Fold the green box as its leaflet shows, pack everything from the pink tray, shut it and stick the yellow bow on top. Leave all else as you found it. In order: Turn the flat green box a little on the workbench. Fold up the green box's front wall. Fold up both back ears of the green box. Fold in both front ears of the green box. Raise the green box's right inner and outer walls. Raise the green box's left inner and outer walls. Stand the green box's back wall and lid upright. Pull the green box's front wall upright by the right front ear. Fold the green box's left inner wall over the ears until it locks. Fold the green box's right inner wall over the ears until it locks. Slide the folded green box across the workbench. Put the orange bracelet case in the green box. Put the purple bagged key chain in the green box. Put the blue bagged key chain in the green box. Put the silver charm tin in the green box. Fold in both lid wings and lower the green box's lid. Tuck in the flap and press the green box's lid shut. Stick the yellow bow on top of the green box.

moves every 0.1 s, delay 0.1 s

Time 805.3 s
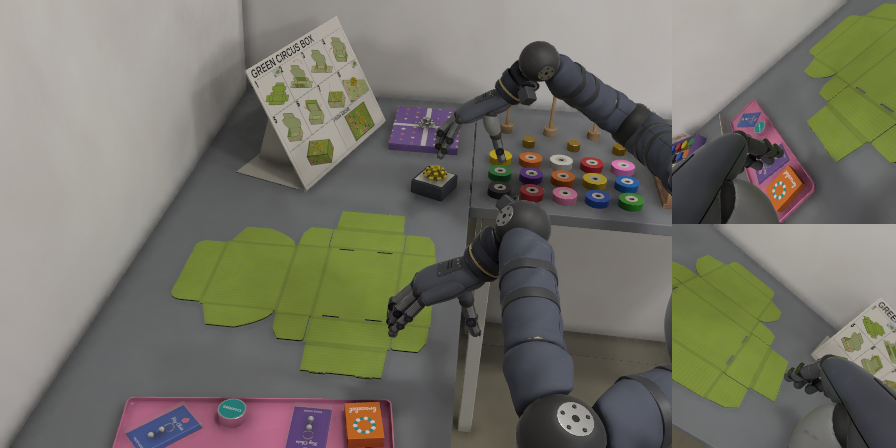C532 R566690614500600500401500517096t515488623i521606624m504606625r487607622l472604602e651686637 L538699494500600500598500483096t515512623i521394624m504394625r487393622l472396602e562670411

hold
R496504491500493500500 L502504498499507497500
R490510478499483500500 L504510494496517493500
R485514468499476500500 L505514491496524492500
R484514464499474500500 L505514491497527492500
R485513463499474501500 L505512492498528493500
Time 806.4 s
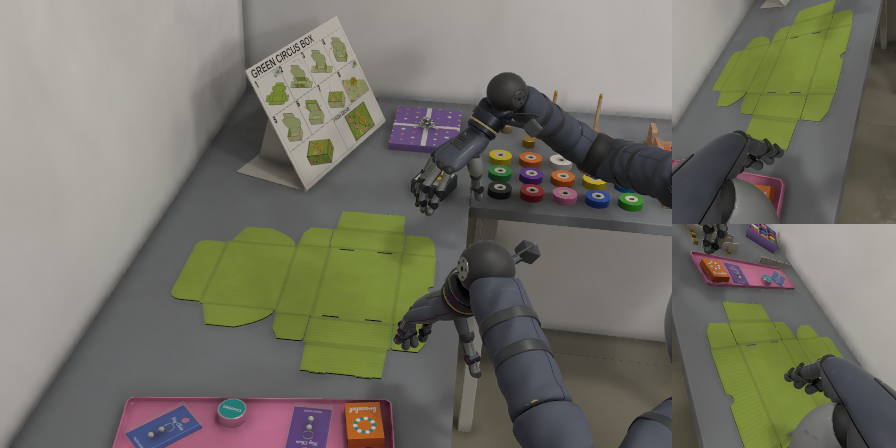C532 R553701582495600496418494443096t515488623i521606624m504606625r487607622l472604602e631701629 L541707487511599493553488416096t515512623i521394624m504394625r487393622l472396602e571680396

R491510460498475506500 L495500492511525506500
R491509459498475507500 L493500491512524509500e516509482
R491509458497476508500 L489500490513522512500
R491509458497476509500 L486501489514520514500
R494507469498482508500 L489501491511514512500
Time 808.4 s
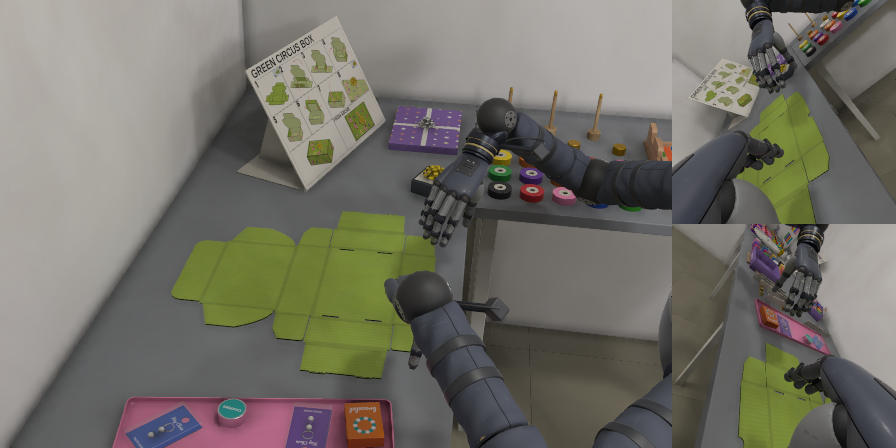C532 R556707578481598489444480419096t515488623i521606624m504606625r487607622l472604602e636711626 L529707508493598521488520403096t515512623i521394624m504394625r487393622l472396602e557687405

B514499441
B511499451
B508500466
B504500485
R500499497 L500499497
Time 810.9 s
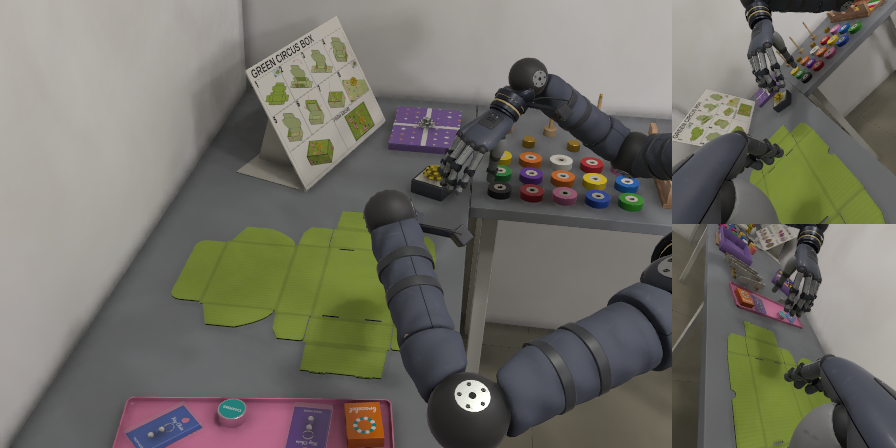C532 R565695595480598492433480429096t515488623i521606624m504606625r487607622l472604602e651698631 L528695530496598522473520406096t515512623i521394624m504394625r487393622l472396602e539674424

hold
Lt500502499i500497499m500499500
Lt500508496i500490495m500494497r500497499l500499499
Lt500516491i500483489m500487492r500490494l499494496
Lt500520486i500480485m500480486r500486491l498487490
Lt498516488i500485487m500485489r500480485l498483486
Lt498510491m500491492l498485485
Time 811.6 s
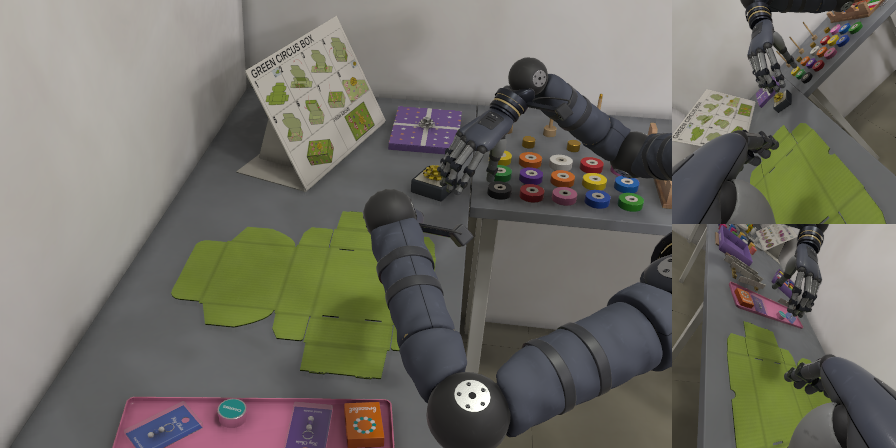C532 R565695595479598492433480429096t515488623i521606624m504606625r487607622l472604602e651698631 L528695530496598522473520406096t515527615i521380616m504382618r487385617l471391599e539674424

Lt500504496i500496496m500494495l499491490
Lt500502498r500496497l499495494
Lt501501499
Rt500498500i500503499m500501500 Lr500499499
Rt500492496i500510495m500506497r500503499l500501499
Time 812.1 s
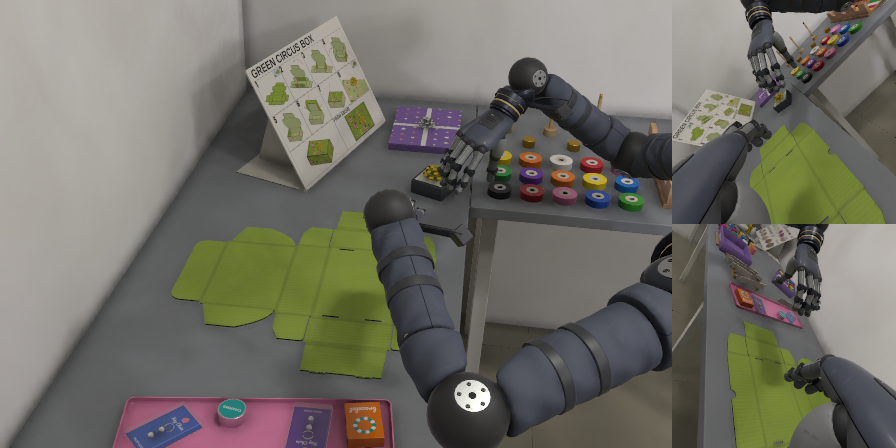C532 R565695595479598492433480429096t515488623i521606624m504606625r487607622l472604602e651698631 L528695530496598522473520406096t514536606i521370607m504370609r487369605l469376585e539674424

Rt499484491i500517490m500513492r500510495l499506496
Rt501480487i500520486m500519487r500516489l498513490 Ll500499499
Rt500483487i500517487m500518486r500517487l498517486
Ri500511489l498515485
Ri500504495m500506495r500509493l499509490
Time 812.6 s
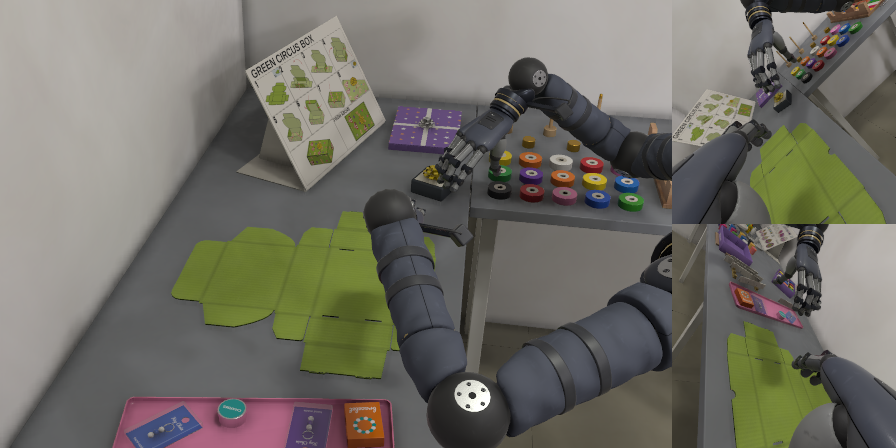C532 R565694595479598492433480429096t515466609i521627611m504627611r487624610l470618592e651698631 L528695530496598522473520406096t515537606i521370607m504370608r487369604l469375584e539674424

Rt498499498i500502497r500506496
R499500500t500500499i500500499r500504497l499504496
R485510506500504499500 L491510504499498499500
R466524514499509496500 L479525511497496498500
R453533518499512495500l500501499 L471536516496495498500
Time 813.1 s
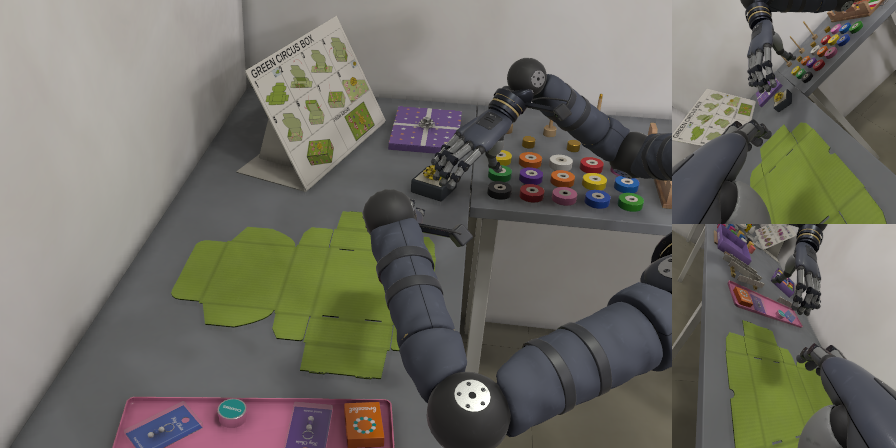C532 R561697597480598493430481432096t514464606i521630607m504630608r487631605l469625584e648699629 L525697531497598521475519405096t515537606i521370607m504370608r487369604l469375583e538676427

R449535520499513495500 L469538517495495498500
R450534520500514495500 L471536516495495498500
R451533519500514495500 L472535516496494498500
R450533519500514496500 L471536516496494498500
R450534520500514496500 L470537516496495498500
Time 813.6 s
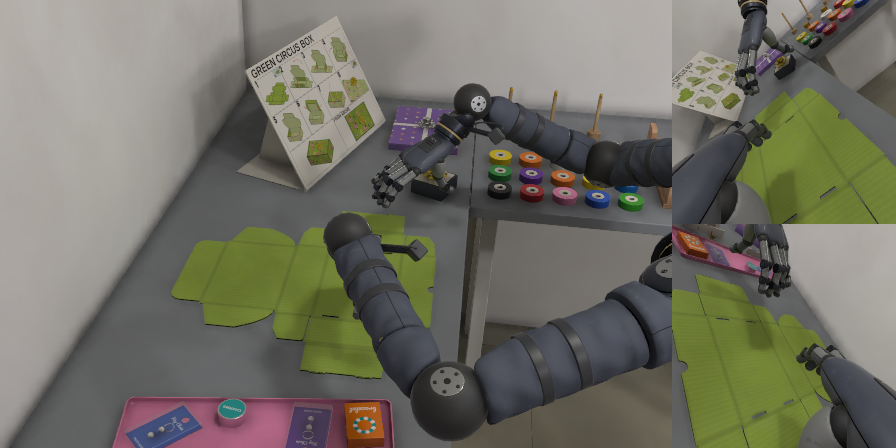C532 R537714606489599494415487449096t515464606i521630607m504630608r487631604l469625583e634700623 L511715538500599513485513402096t515537606i521370607m504370608r487369604l469375583e535682437

R451533519500513496500 L472535515496495498500
R453532519500513496500 L476533514496495499500e497506528
R460530516500511497500 L482529510497496499500
R470528512500509498500 L489523506
R481526508500506499500 L495520503
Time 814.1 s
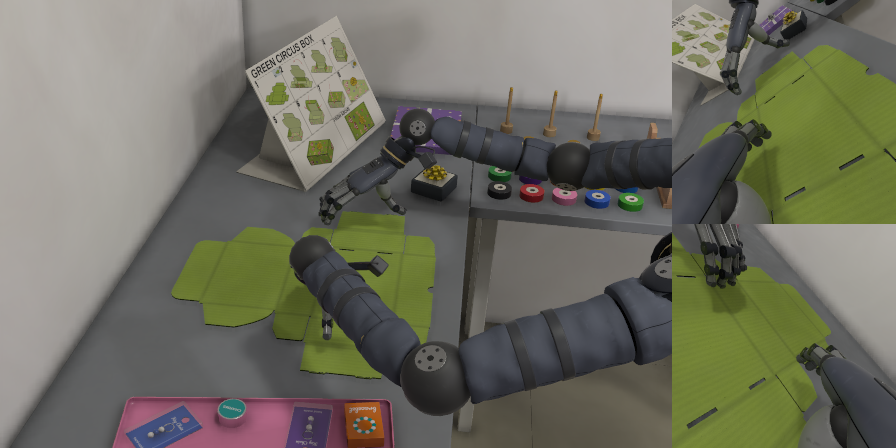C532 R511733616496600494404495471096t515464606i521630607m504630608r487631604l469625583e610693609 L497735546504600505494505400096t515537606i521370607m504370608r487369604l469375583e534688454

R492524504 L498517501
R498518501 L500513500
R500509500501500500500 L501506500
Lt500499501
Lt501499501
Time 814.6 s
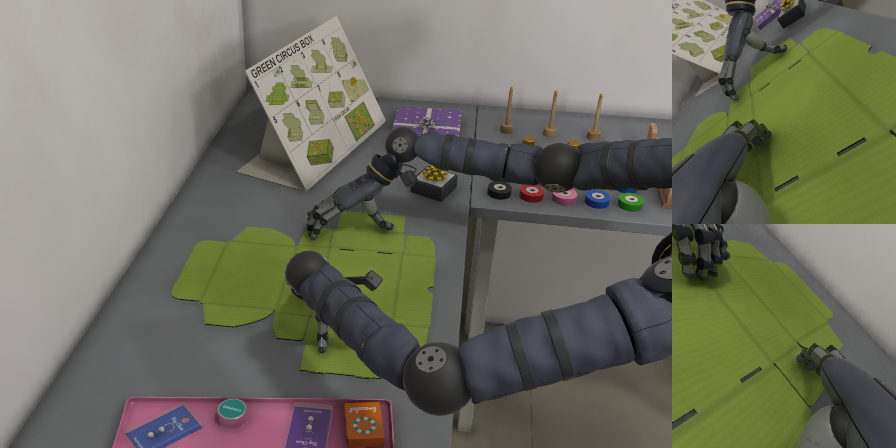C532 R508741617497600495403496474096t514463605i521630607m504630608r487631604l469625583e606692605 L496740546503600505494505400096t514537605i521370607m504370608r487369604l469375583e534690455

hold
R503503500t501501502 L502503500t501499501
R507503500 L504502500
R515503499t502501502 L506502501
R524503496 L507502502
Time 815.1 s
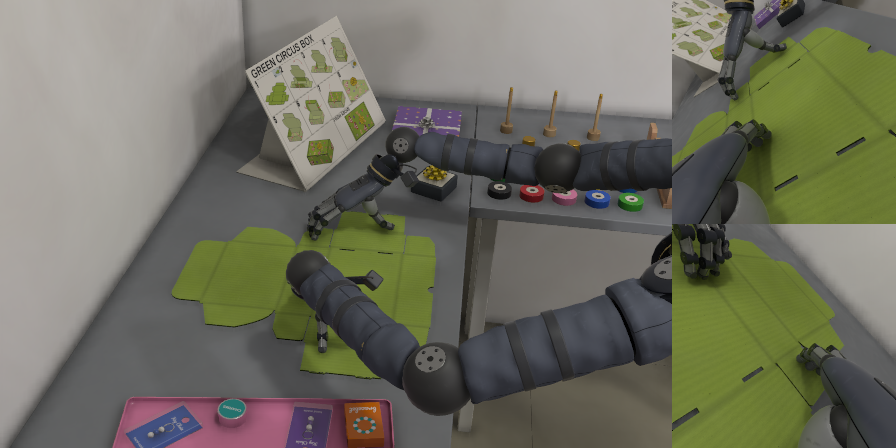C532 R509741617498600495403497474096t514463606i521630607m504630608r487631604l469625583e608693606 L496741546503600504494505400096t514537606i521370607m504370608r487369604l469375583e534690455

R531503494t502501501 L506502504t502499501
R535504492 L504502505t503499502
R537504490e542521518 L502502507
R538503488t502501501 L500502509t502498502
R539503486 L499502511
